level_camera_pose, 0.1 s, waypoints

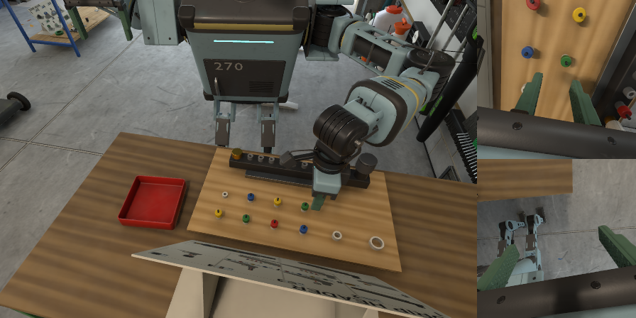R -344 305 715, 0 100 0, -100 0 7, 110. L 177 535 365, 0 100 0, 21 0 98, 38. Base. Camera 629, -1 74 67, 100 1 0
R414576429500600500400500507110 L544634341500600500521500598038 B500500500

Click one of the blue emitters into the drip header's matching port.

L538641329500600500521500598038
